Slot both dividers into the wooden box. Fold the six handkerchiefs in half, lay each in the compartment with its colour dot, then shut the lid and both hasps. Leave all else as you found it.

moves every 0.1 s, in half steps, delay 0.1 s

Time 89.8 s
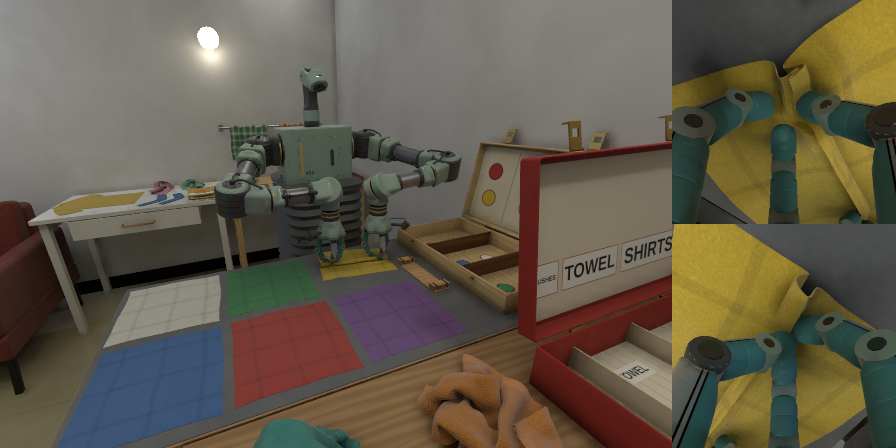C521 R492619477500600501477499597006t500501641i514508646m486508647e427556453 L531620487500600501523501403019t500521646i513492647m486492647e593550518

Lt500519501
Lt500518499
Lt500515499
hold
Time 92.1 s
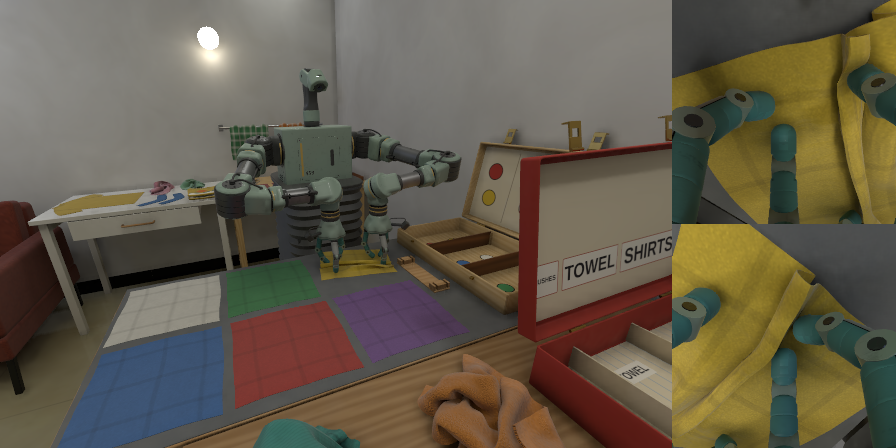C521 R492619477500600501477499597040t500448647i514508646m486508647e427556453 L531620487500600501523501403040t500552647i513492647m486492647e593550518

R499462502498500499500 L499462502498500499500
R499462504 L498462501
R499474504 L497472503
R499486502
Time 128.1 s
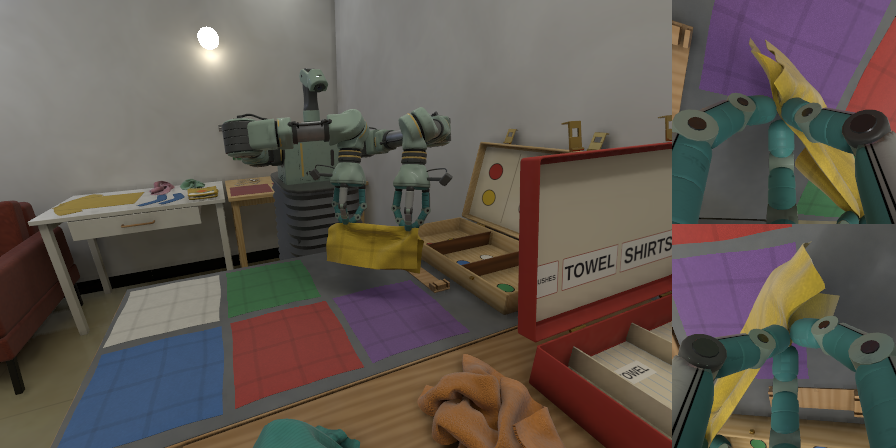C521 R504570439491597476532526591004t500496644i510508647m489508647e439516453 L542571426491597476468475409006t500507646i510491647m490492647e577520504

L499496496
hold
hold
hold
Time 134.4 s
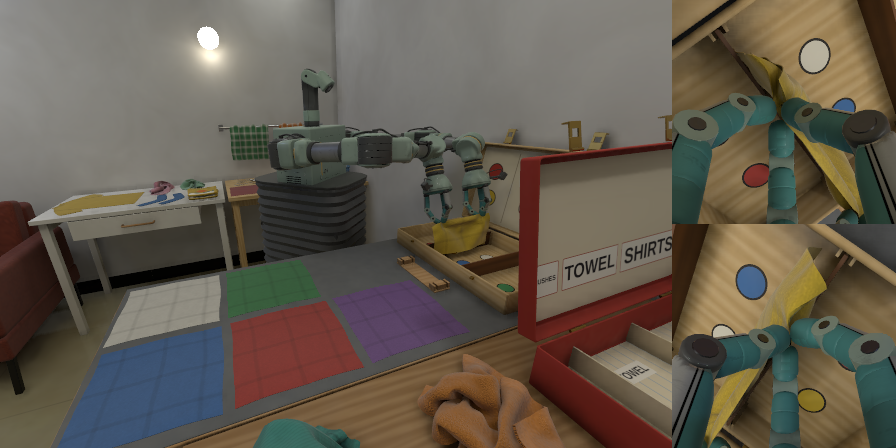C521 R585590490512594467468535588004t500496644i510508647m489508647e524528464 L623590504512594467532465412006t500507646i510491647m490492647e594534590

R480510544510500503500 L481510547510500503500
R481514542510500503500 L481514542510500503500
R481520540511500504500 L483520541511500504500
R484524539511500504500 L484524539511500504500
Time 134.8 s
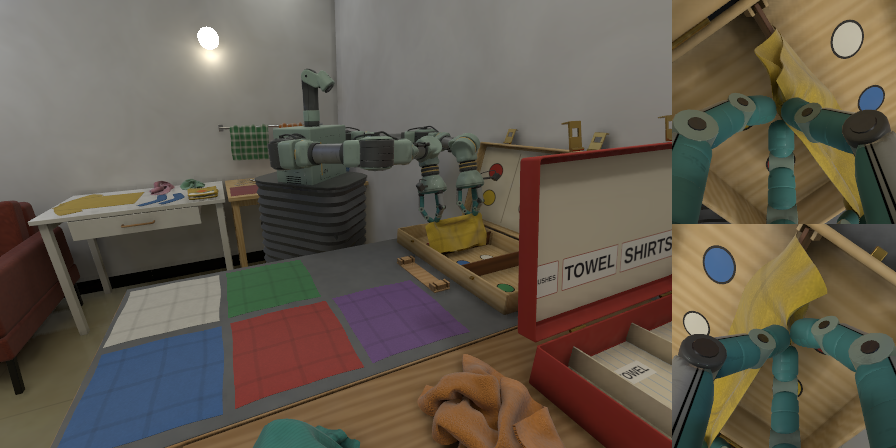C521 R582593499510596473467529590004t500496644i510508647m489508647e525531466 L620593513510596473533471410006t500507646i510491647m490492647e595534597

R485528535511500504500 L484528537511500504500
R486530533510500503500 L485528535509500505500
R486528531510500503500 L484528531509500505500
R487524527508500502500 L487526527508500502500
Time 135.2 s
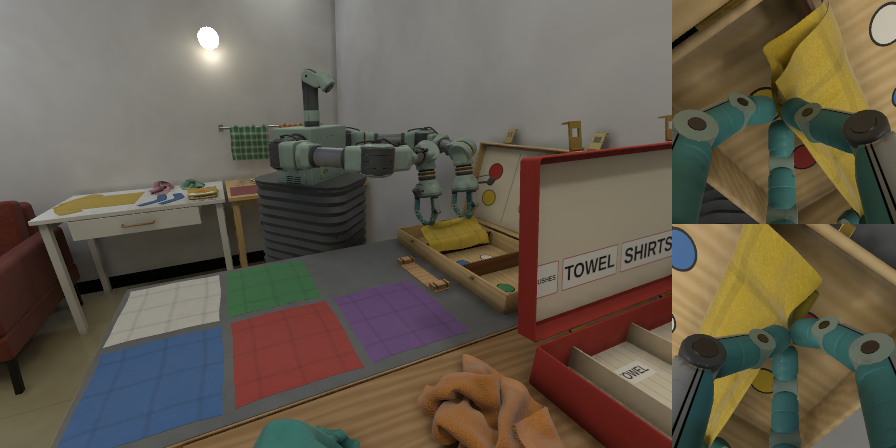C521 R580598505508597479467523591004t500496644i510508647m489508647e526535467 L618598519508597478533477409006t500507646i510491647m490492647e596535600

R490520520506500502500 L490520520508500502500
R492514512504500501500 L491514514
hold
hold
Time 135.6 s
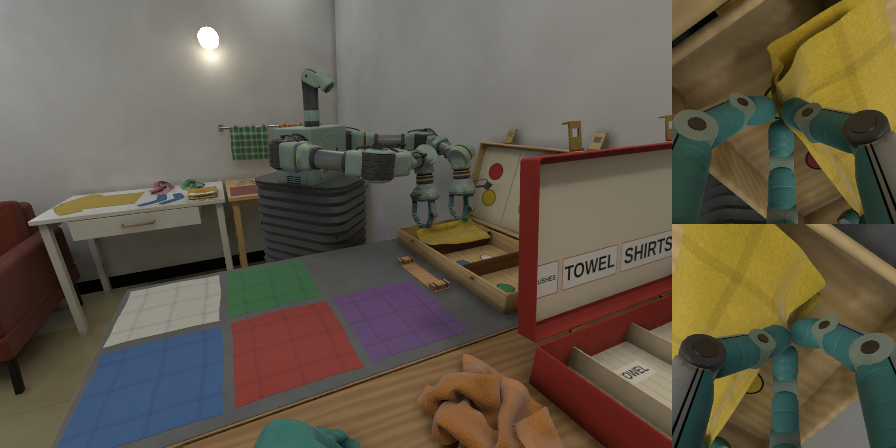C521 R579602508507598482466519592004t500496644i510508647m489508647e527539467 L617602522507598482534481408006t500507646i510491647m490492647e596536601

hold
hold
hold
hold
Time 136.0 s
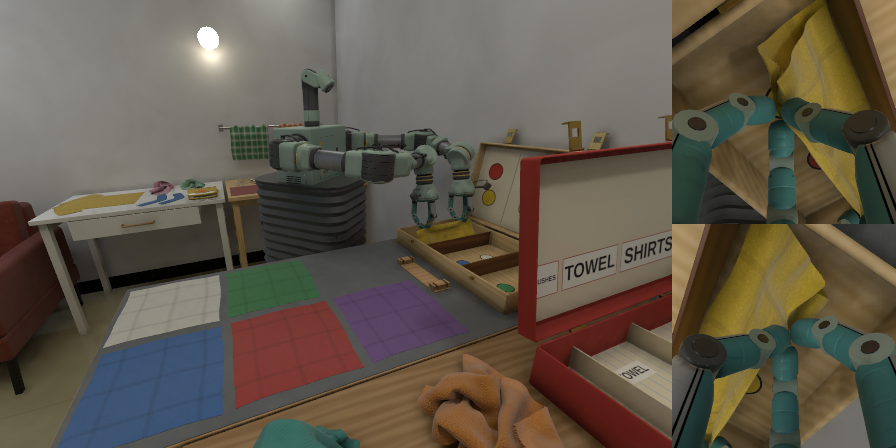C521 R578602508507598482466519592004t500496644i510508647m489508647e527539467 L617602522507598482534481408006t500507646i510491647m490492647e596536601

hold
R495500503 L497500503
R494504506502500501500 L496502505502500501500
R493508510504500501500 L495508511504500501500
R493512515 L491512514
R490518518506500502500 L490518520506500502500
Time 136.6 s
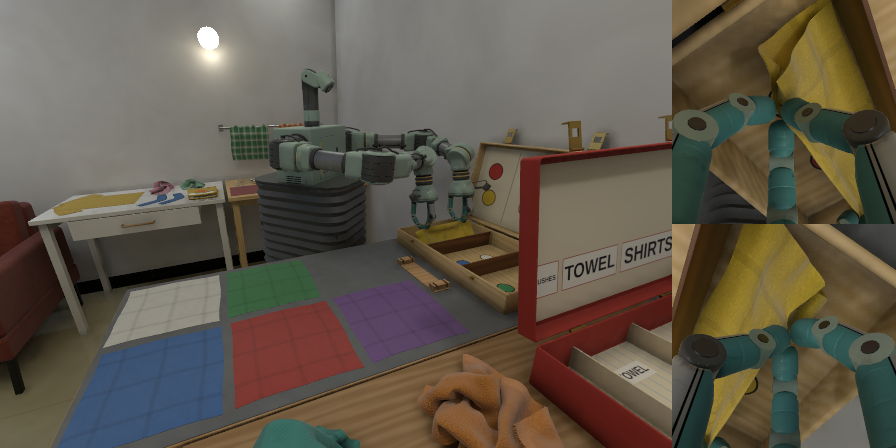C521 R578603509506598483466518592004t500496644i510508647m489508647e527540468 L616603523506598483534482408006t500507646i510491647m490492647e596537602

R489522522506500502500 L489520522506500502500
R489524524508500502500 L489522524508500502500
R489524524508500502500 L489524524508500502500
R489524524508500502500 L489524524508500502500
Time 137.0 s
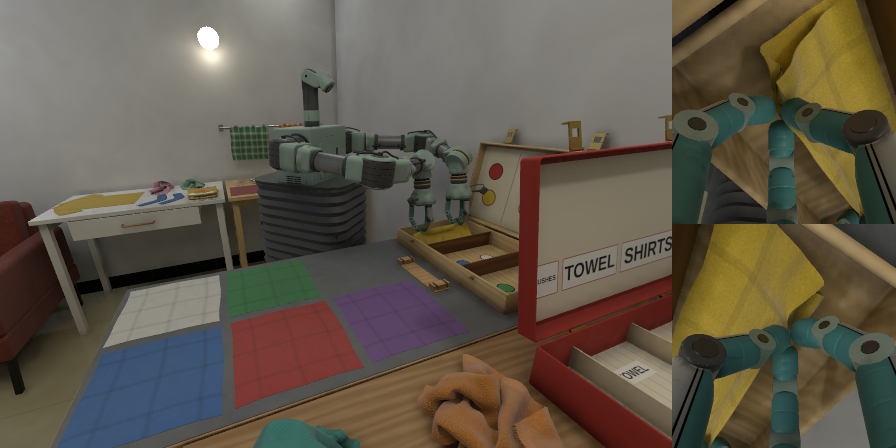C521 R577607513505599487466514593004t500496644i510508647m489508647e527544468 L615607527505599487534486407006t500507646i510491647m490492647e596538603

R489524522508500502500 L489524522508500502500
R490522520508500502500 L490522520508500502500
R490520518508500502500 L491520516508500502500
R492514512506500502500 L494514513506500502500
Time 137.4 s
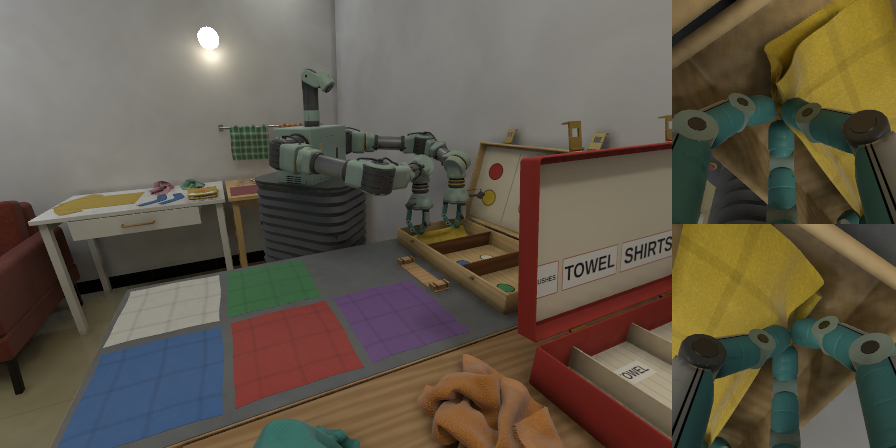C521 R575612517503600491466509594004t500496644i510508647m489508647e527549469 L613611531504600491534490406006t500507646i510491647m490492647e596540604

R493510508504500501500 L495510509504500501500
hold
hold
hold
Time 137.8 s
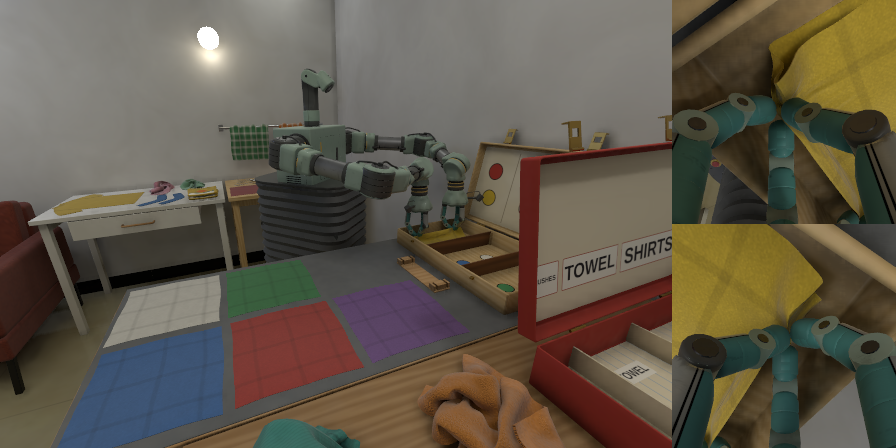C521 R575614519503600493466507594004t500496644i510508647m489508647e527551470 L613614533503600493534493406006t500507646i510491647m490492647e596541604

hold
Lt500501499
Lt500510499
hold
Lt500513501
Lt500512502
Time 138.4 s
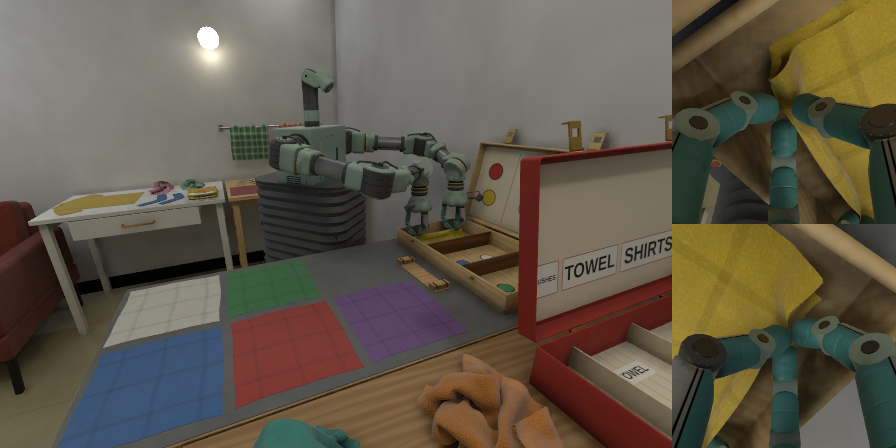C521 R574614519503600493466507594004t500496644i510508647m489507647e527551470 L613614533503600493534493406010t500516645i510493647m490494647e596541604

hold
hold
hold
hold
Rt500488501
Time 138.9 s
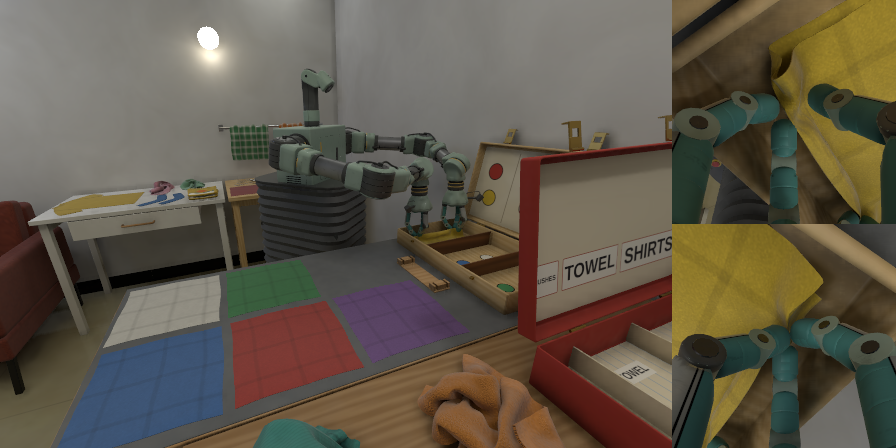C521 R575614519503600493466507594004t500496644i510508647m489507647e527551470 L613614533503600493534493406017t500526647i510494647m490494647e596541604

hold
Rt500487502
Rt500486502i500499500
hold
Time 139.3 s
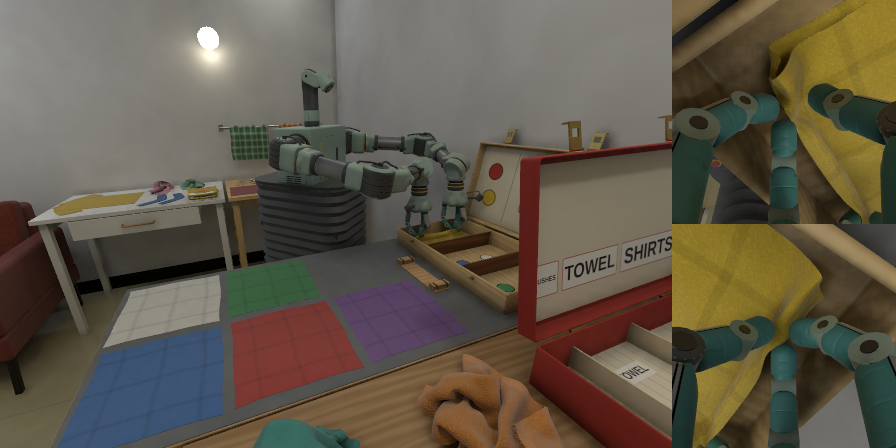C521 R575614519503600493466507594012t500483645i510507647m489506647e527551470 L613614533503600493534493406017t500526647i510494647m490494647e596541604

hold
hold
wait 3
R498492501 L496490501
R498484501 L496484501
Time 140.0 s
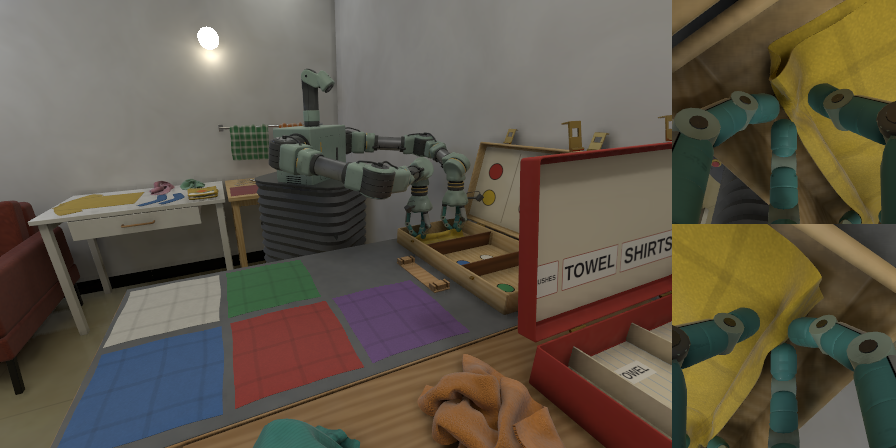C521 R575614519503600493466507594018t500474647i510506647m489506647e527551470 L613614533503600493534493406017t500526647i510494647m490494647e596541604

R498472501 L498472501
R498462499 L498462499
R496452499 L498450499
R496446499e501474496 L496446499
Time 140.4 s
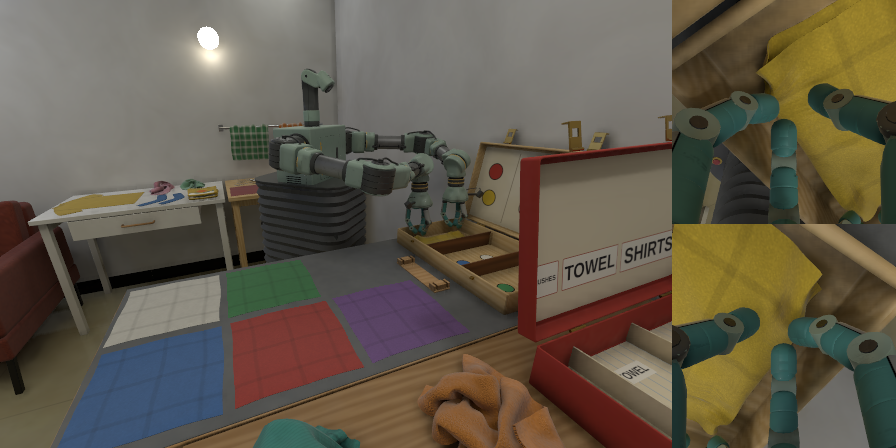C521 R575609519503600493466507594018t500474647i510506647m489506647e527549470 L613609533503600493534493406017t500526647i510494647m490494647e596538605

R495442496 L495442496
R492442493 L489442495
R488442490 L486442490
R485444487 L483444486
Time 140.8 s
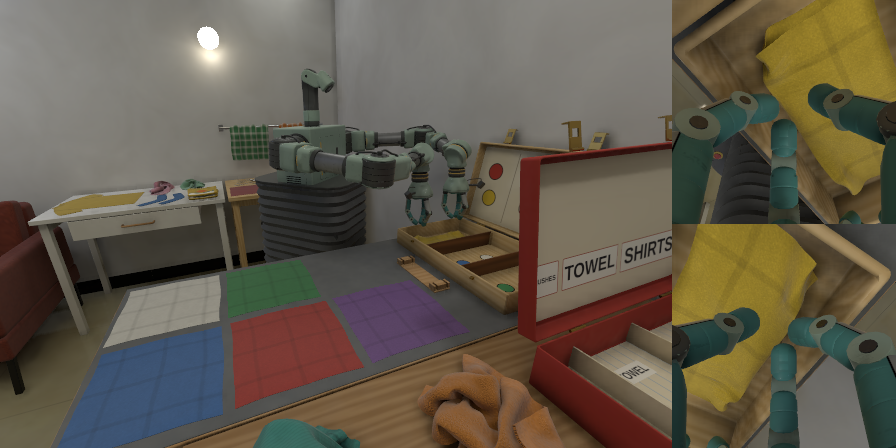C521 R574599518503600493466507594018t500474647i510506647m489506647e527542468 L612599532503600493534493406017t500526647i510494647m490494647e596531605

R483448486 L484448485
R482456484 L483454486
R485466487 L485464489
R488476490 L488474492
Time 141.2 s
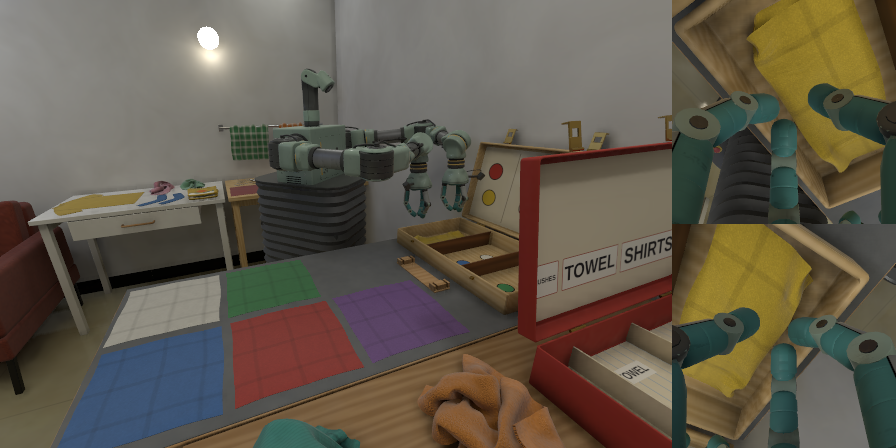C521 R571591516503600493466507594018t500474647i510506647m489506647e525537466 L610592530503600493534493406017t500526647i510494647m490494647e596527603

R493484496
L497492497
hold
hold
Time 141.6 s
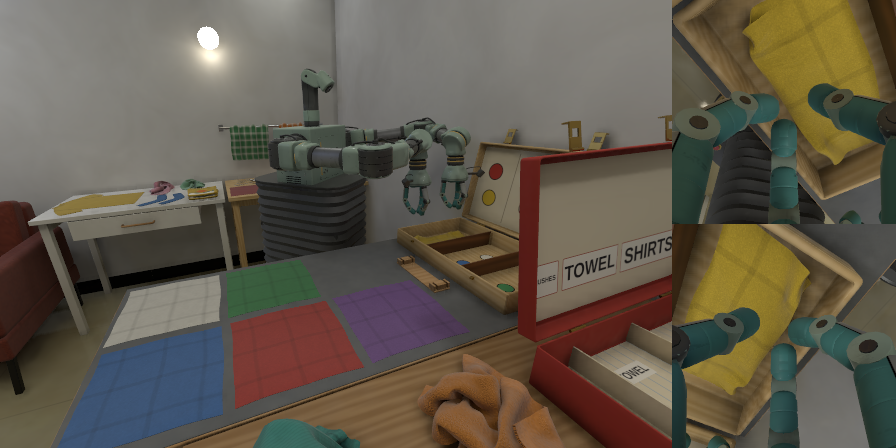C521 R571589515503600493466507594018t500474647i510506647m489506647e525535465 L609589529503600493534493406017t500526647i510494647m490494647e596525602

hold
B500499497
B498496489
B496491477
B494486463
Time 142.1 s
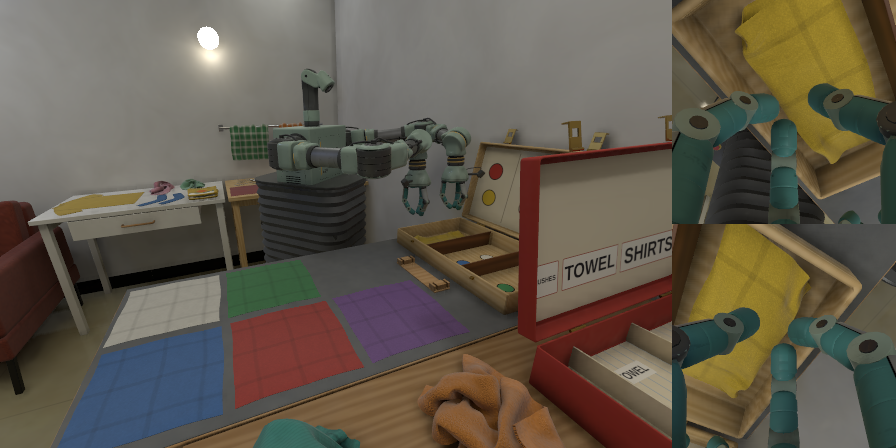C521 R568589511502600493469507595018t500474647i510506647m489506647e520535462 L607590524502600493531493405017t500526647i510494647m490494647e595526598

L491494495 B492481451
B490477440
B488474432
B486472425
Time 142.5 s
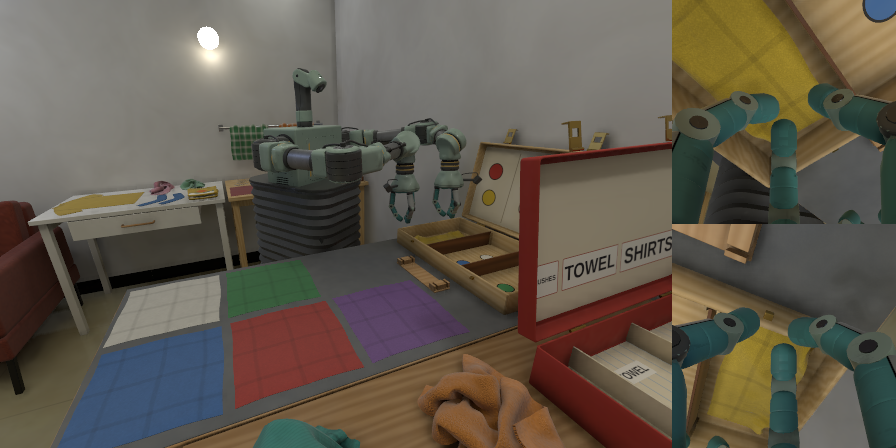C521 R552589493501600493482507598018t500474647i510506647m489506647e502535453 L592589501501600493518493402017t500526647i510494647m490494647e592525579

B485470421
B485469419
B486469419
B486471421
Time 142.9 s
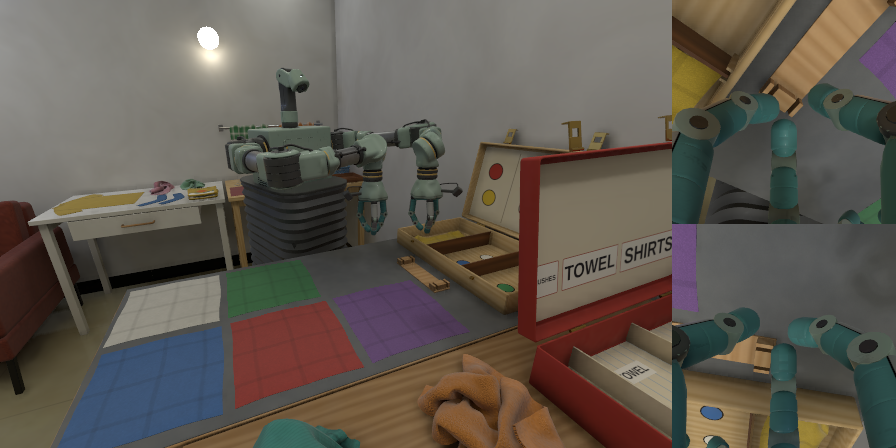C521 R521589470500600493504507600018t500474647i510506647m489506647e464535442 L562589469500600493496493400017t500526647i510494647m490494647e579525546

B487472425
B488474432
B490477440
B491482451
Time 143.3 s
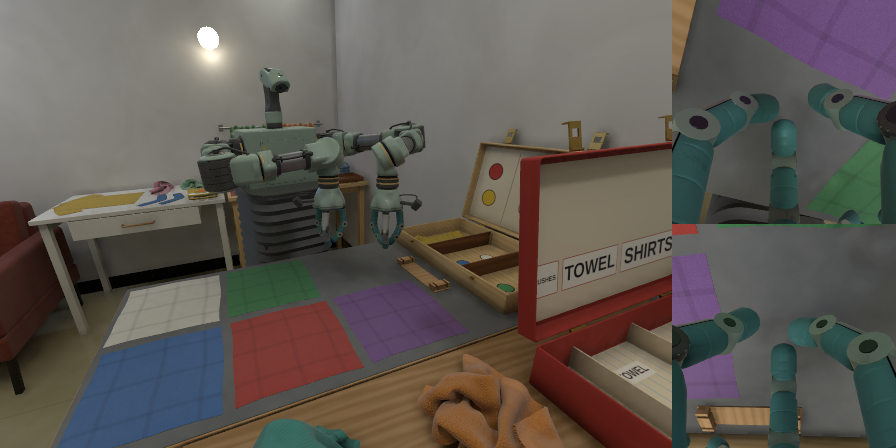C521 R485589454499600493526507596018t500474647i510506647m489506647e419535439 L524589443499600493474493404017t500526647i510494647m490494647e556525511

B493486463
B496491476
B499495488
B502491497
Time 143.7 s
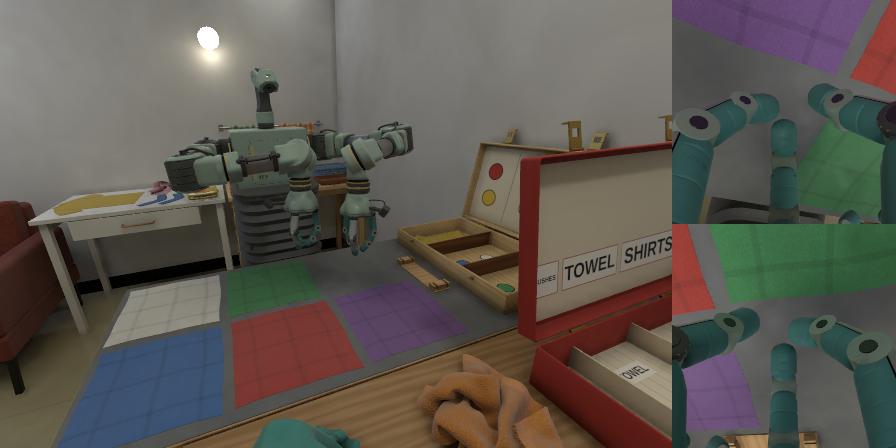C521 R472589450498600493534507594018t500474647i510506647m489506647e405535441 L510589437498600493466493406017t500526647i510494647m490494647e547525501

B507479501
B512464501
B515455500
B515453500
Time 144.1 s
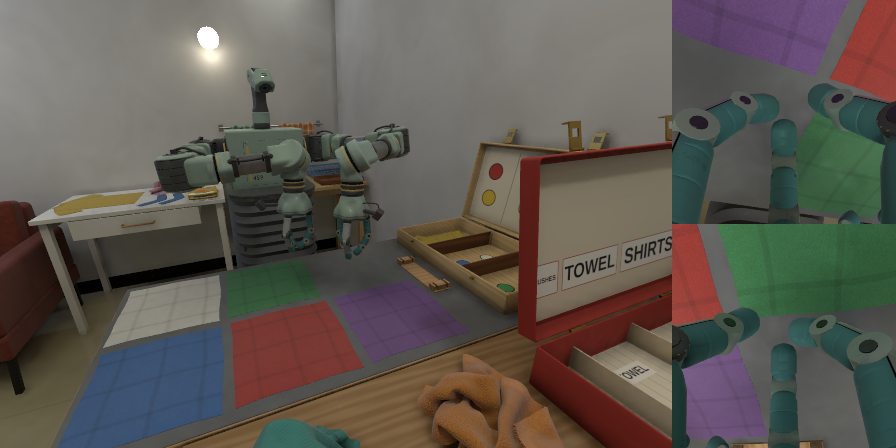C521 R466589445497600493533508594018t500474647i510506647m489506647e399535436 L504589431497600493467492406017t500526647i510494647m490494647e541526497

B513461500
B508477500
hold
hold
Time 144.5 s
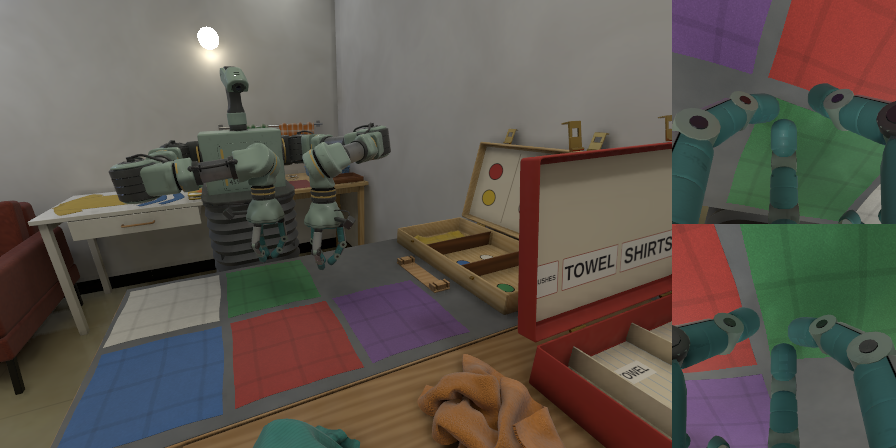C521 R452589434498600494534506594018t500474647i510506647m489506647e386535426 L490589420499600494466493406017t500526647i510494647m490494647e529525487

hold
hold
hold
hold
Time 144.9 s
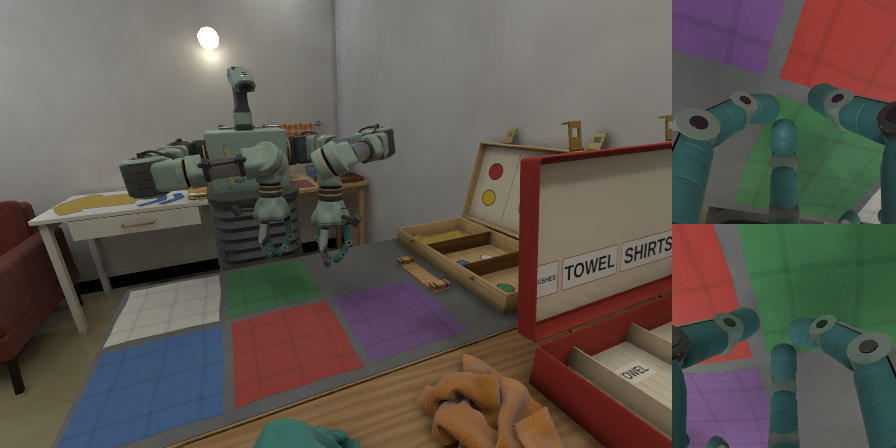C521 R454589436498600493533507594018t500474647i510506647m489506647e386535426 L493589422498600493466492406017t500526647i510494647m490494647e529525487

hold
hold
hold
hold
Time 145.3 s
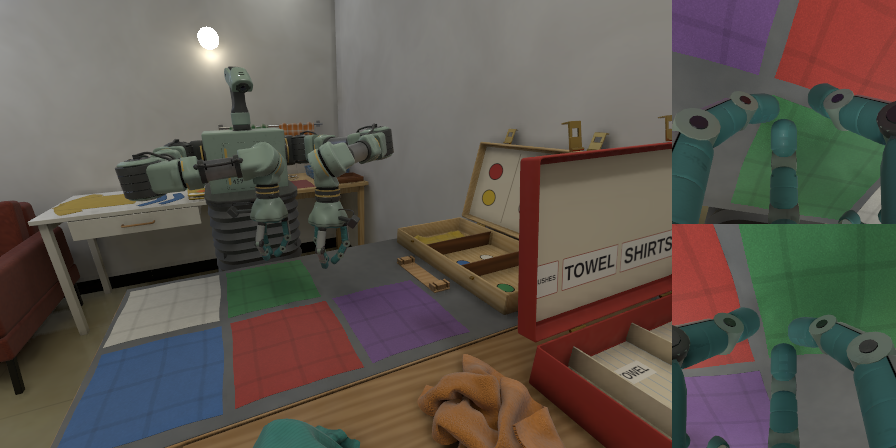C521 R454589435498600493534507594018t500474647i510506647m489506647e386535426 L492589421498600493466493406017t500526647i510494647m490494647e529525486

hold
hold
Lt500513500
hold
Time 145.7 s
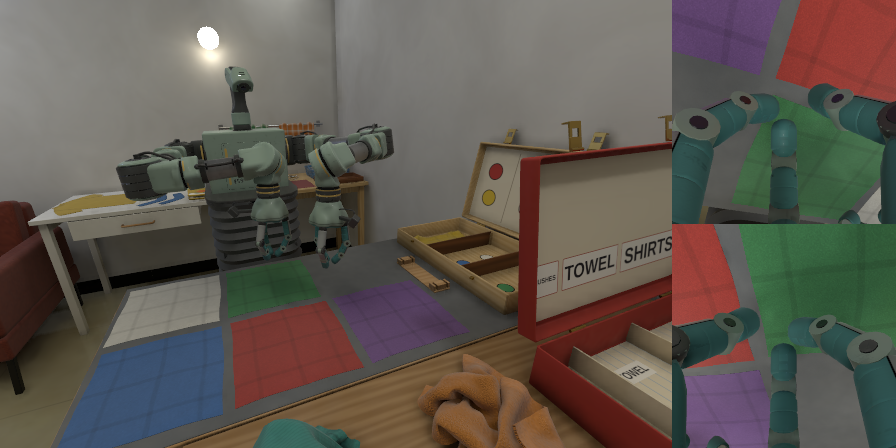C521 R454589435498600493534507594018t500474647i510506647m489506647e386535426 L492589421498600493466493406019t500529647i510494647m490494647e529525487

hold
hold
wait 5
Rt500487500
hold
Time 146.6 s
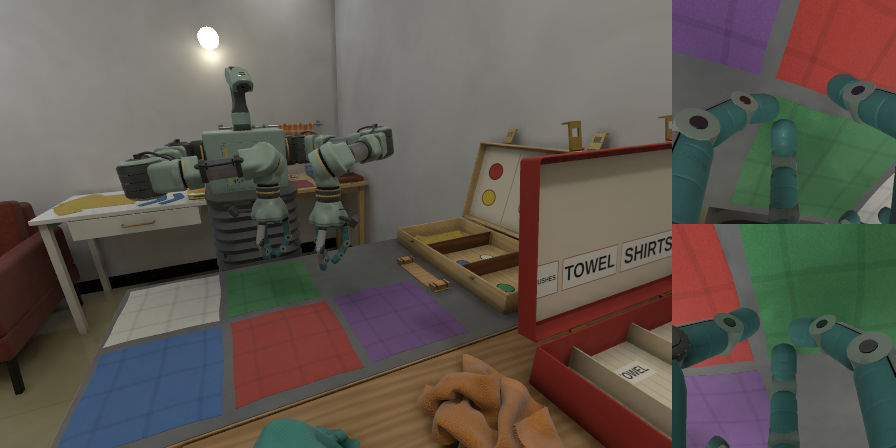C521 R454589435498600493534507594018t500473647i510506647m489506647e386535426 L492589422498600493466493406026t500539647i510494647m490494647e529525487

hold
hold
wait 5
R497500495500496500500 L498500499500496500500
R494502486500494500500 L497502495500494500500
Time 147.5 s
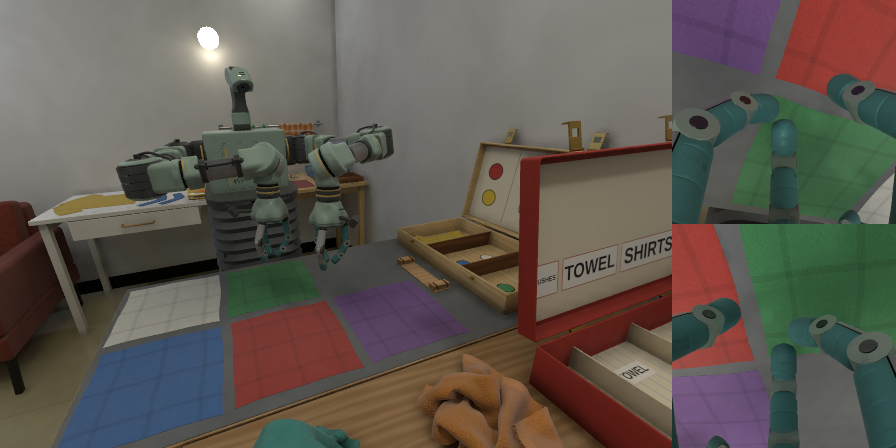C521 R454589435498600493534507594026t500461647i510506647m489506647e386535426 L492589422498600493466493406026t500539647i510494647m490494647e529525487

R491508468502488501500 L497508489502488501500
R489512455502482499500 L495512482502482499500
R489518442504476499500 L495516475504476499500
R487520433502472499500 L494520471504472499500
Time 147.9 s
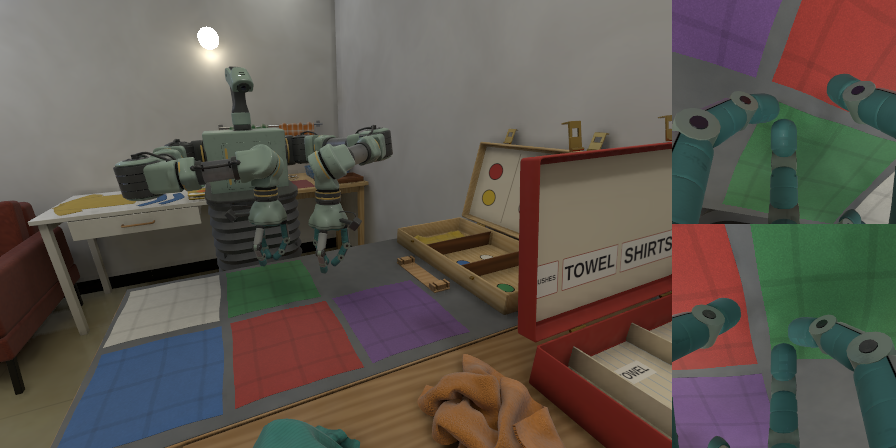C521 R453591431498600494528506596026t500461647i510506647m489506647e384535426 L492591420498600494472494404026t500539647i510494647m490494647e527527485

R486522429502470501500 L493522469504470501500
R488524429502470501500 L493526469502470501500
R488526429504470501500 L492526470502470499500
R491526428504472499500 L490526470502470499500
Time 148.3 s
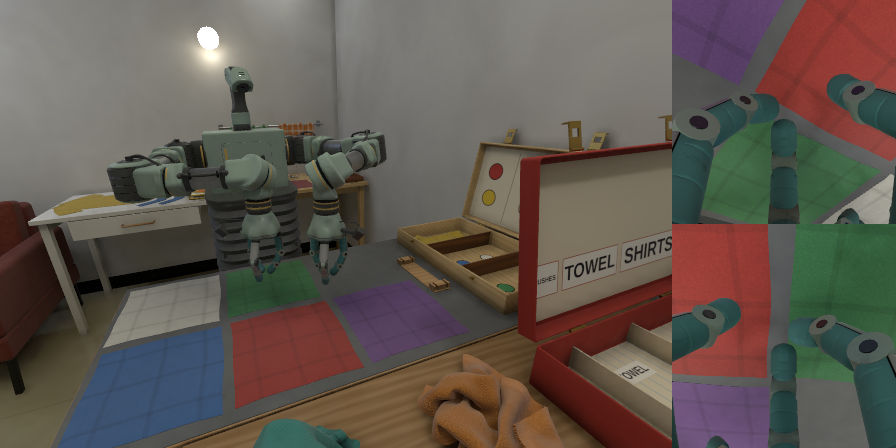C521 R451595417499600496509504600026t500461647i510506647m489506647e381536425 L491596413499600496491496400026t500539647i510494647m490494647e521530479

R490526424502472499500 L489526467504470499500
R491528420502472499500 L488528465502472499500
R492528416502470499500 L486528462502472499500
R495528415502470499500 L486530464502472499500
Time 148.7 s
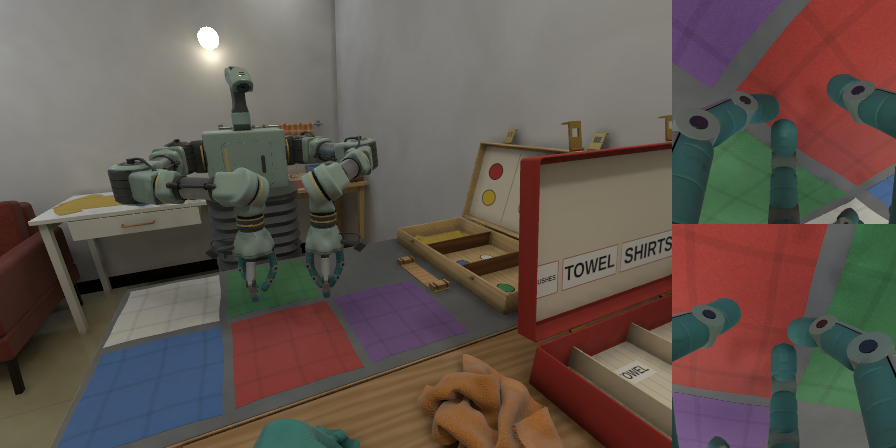C521 R449600406499600498494502600026t500461647i510506647m489506647e381537425 L490600408499600499507499400026t500539647i510494647m490494647e515533475

R496530419502472501500 L485530466502472501500
R497534428502472501500 L486532471502472501500
R497538447502472501500 L488538478502472501500
R496542465502474501500 L492542485502474499500
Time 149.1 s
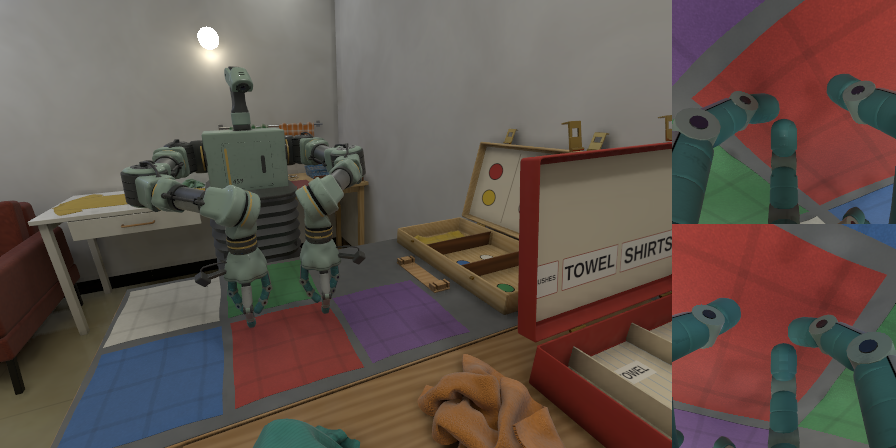C521 R449607390499600501475499597026t500461647i510506647m489506647e390541427 L487607401499600501525501403026t500539647i510494647m490494647e503539469

R497546482500482500500 L495548494
R497550495 L498550501500492500500
R499544502 L499544504500498500500
R499534504 L499534504
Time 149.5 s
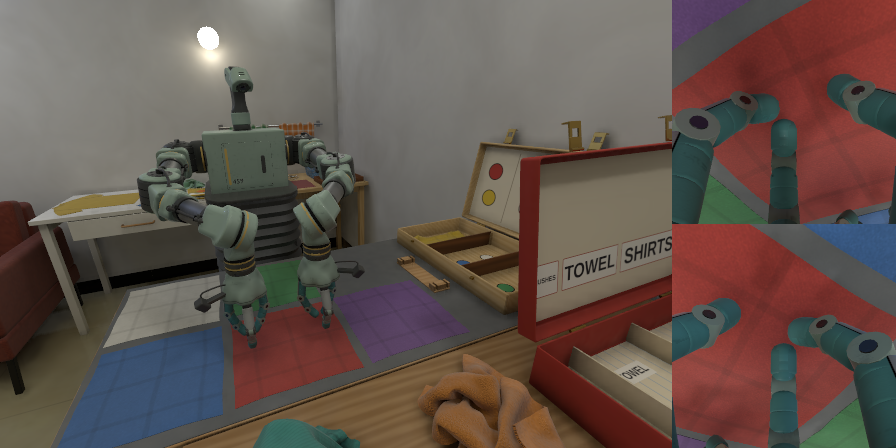C521 R448614386499600502465498594026t500461647i510506647m489506647e394544429 L486614399500600502534502406026t500539647i510494647m490494647e499543468

R499522504 L499522504
R497514503 L498514506
R499512504 L499510504
R499508504 L498508506
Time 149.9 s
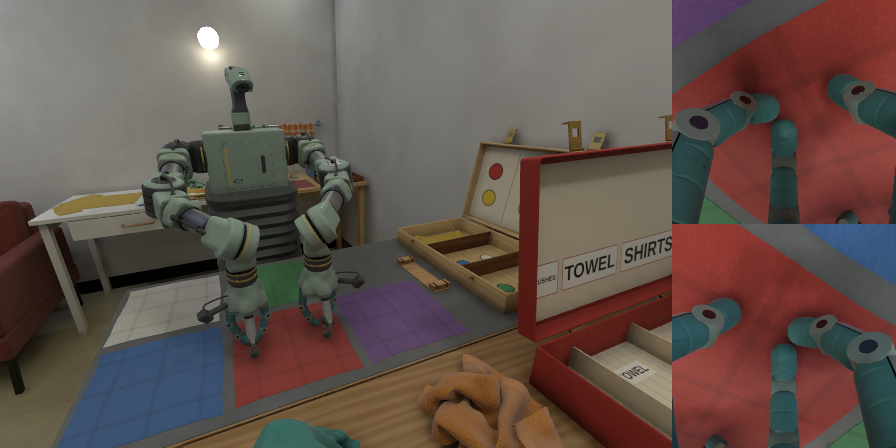C521 R449620386499600502465498594026t500461647i510506647m489506647e395548429 L486620399499600502535502406026t500539647i510494647m490494647e497547467

R499506504 L499506504
hold
hold
L498502506
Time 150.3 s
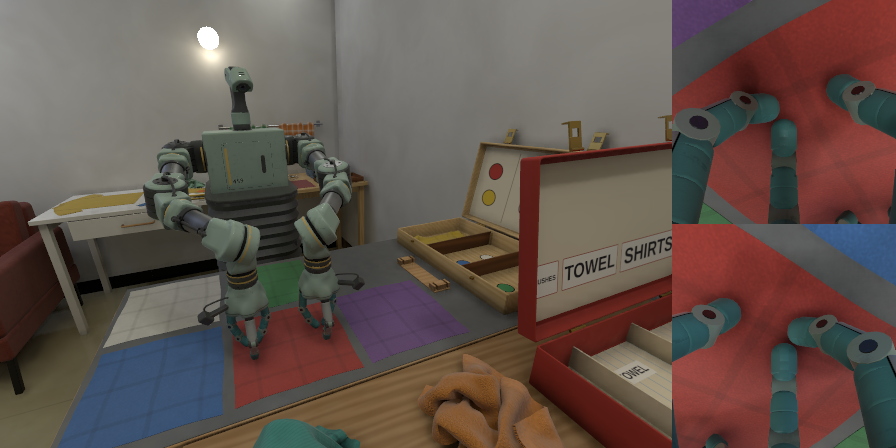C521 R449620386500600501465499594026t500461646i510506647m490506647e395549430 L486620399500600501535501406026t500539647i510494647m490494647e496548467

hold
hold
Lt500490500
Lt500488500
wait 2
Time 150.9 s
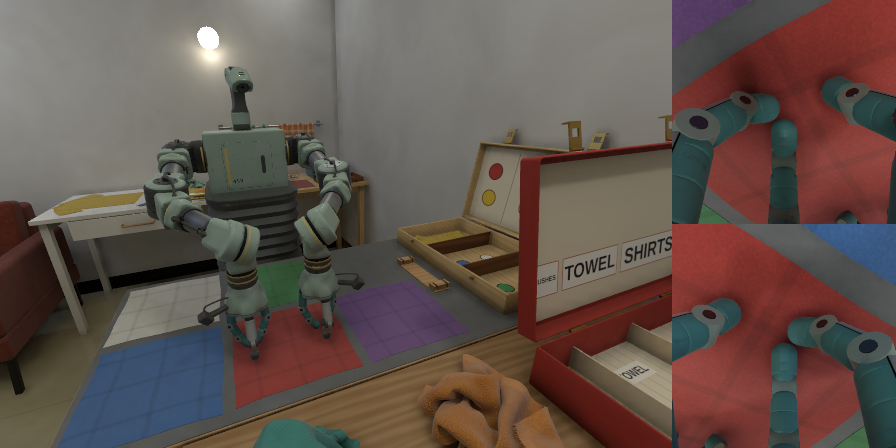C521 R449620386500600501465499594026t500461646i510506647m490506647e395549430 L486620399500600501535501406022t500533647i510494647m490494647e496548467

hold
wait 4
Rt500513500
hold
hold
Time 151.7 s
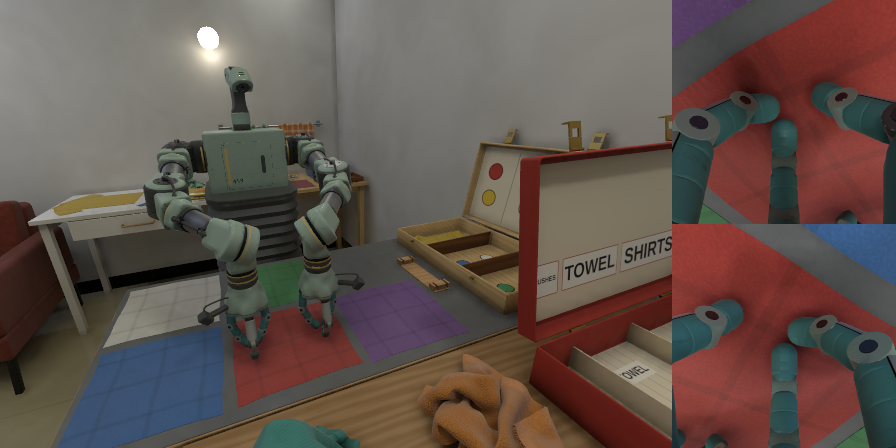C521 R449620386500600501465499594023t500465647i510506647m490506647e395548430 L486620399500600501535501406019t500529647i510494647m490494647e496548467

hold
hold
Rt500502500
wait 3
Lt500487500
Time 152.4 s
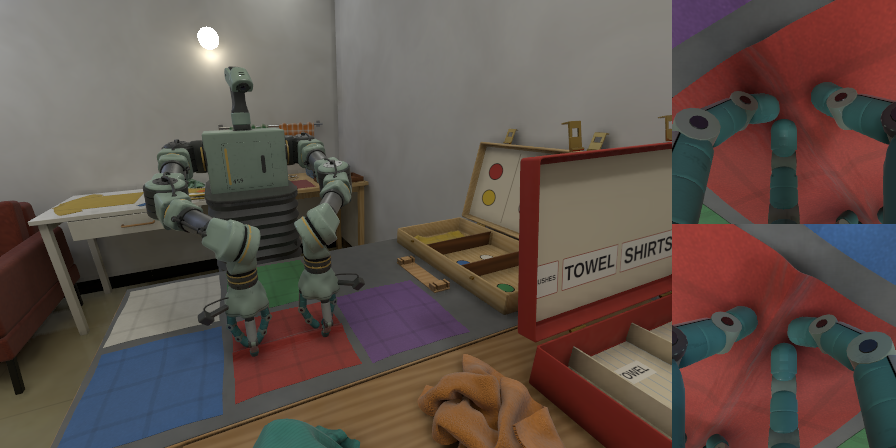C521 R449620386500600501465499594019t500472647i510506647m490506647e395548430 L486620399500600501535501406019t500528647i510494647m490494647e496548467

hold
hold
R496504507
hold
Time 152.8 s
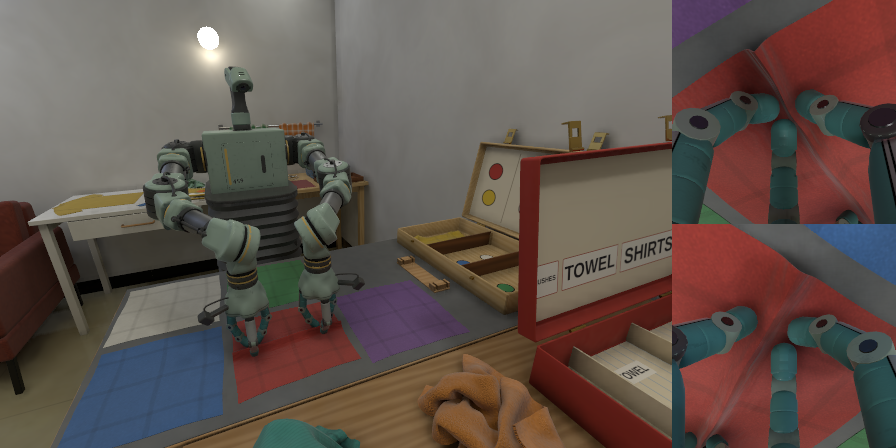C521 R449620386500600501465499594019t500472647i510506647m490506647e395548430 L486620399500600501535501406011t500517647i510494647m490494647e496548467

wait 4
Rt500513500
hold
hold
hold
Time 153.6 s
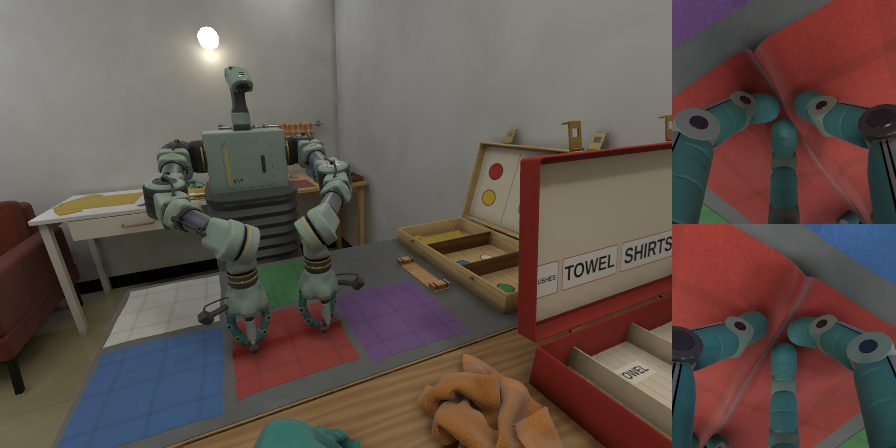C521 R449620385500600500465500594013t500481647i510506647m490506647e395548429 L486620399500600501535501406011t500516647i510494647m490494647e496548467

hold
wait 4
Lt500486497
hold
hold
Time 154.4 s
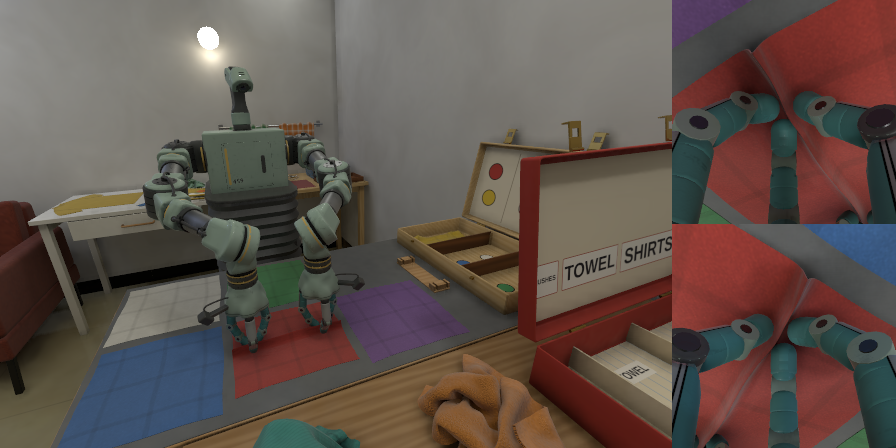C521 R449620385500600501465499594011t500483647i510506647m490506647e395548430 L486621399500600501535501406009t500513646i510494647m490494647e496548467

hold
hold
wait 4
Rt500514497
hold
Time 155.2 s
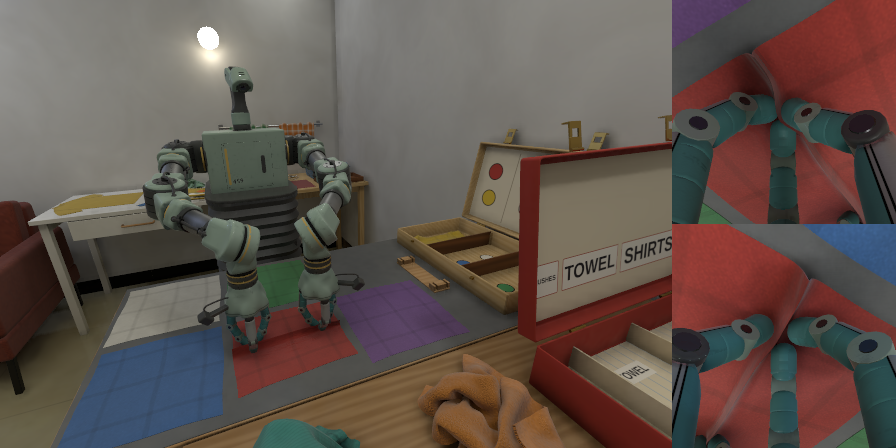C521 R449620386500600501465499594011t500484647i510506647m490506647e395548430 L486621399500600502535502406004t500507646i510493646m490494646e496548467

Rt500511497
hold
hold
hold
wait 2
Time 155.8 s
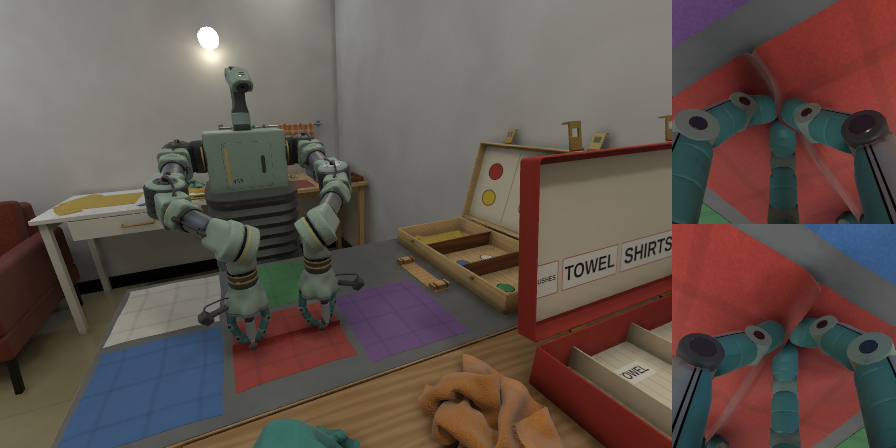C521 R449620386500600501465499594005t500492646i510506647m490507647e395548430 L486621399500600502535502406004t500507646i510493646m490494646e496548467

hold
R496498505 L500496506
R496492505 L500490506
R496480505 L500478506
R497466503 L499466504
R497454503 L499456504498500499500
R497450503498500499500 L498450506496500499500
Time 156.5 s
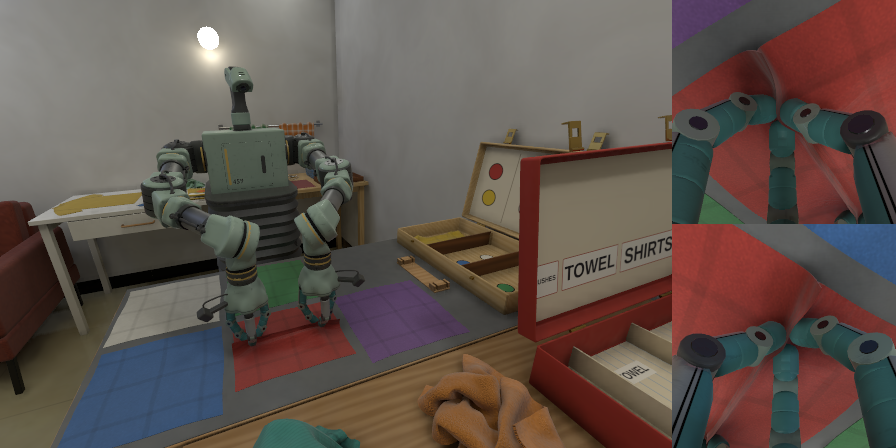C521 R449617386499600502465498594005t500493646i510507647m490507647e394547429 L486617399500600502535502406004t500506646i510493647m490493647e497546467

R496448505497500497500 L500446508496500499500
R498448508495500496500 L499446510496500499500
R498448508494500498500 L499446510494500498500
R496446507494500498500 L497448510494500498500
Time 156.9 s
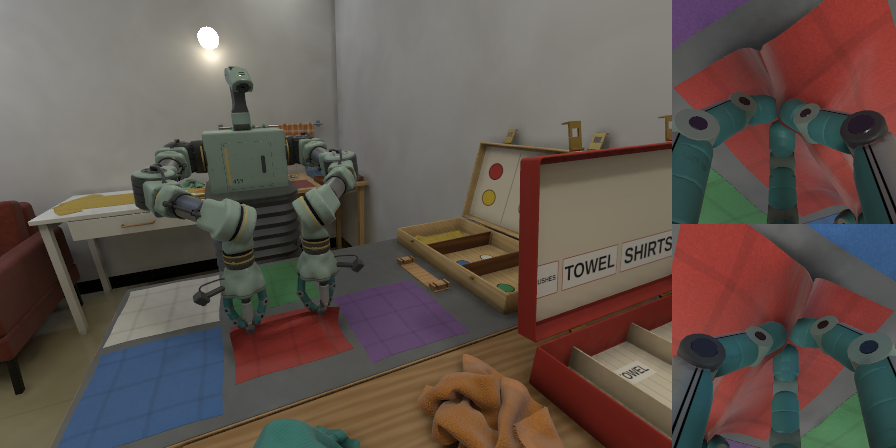C521 R449608386501600499465501594005t500493646i510507647m490507647e390540427 L486608400500600499535499406004t500506646i510493647m490493647e502539469

R496448507494500498500 L499446510494500498500
R496446507 L498448512494500498500
R495448509494500498500 L498448512494500498500
R495448511494500498500 L496448513494500498500
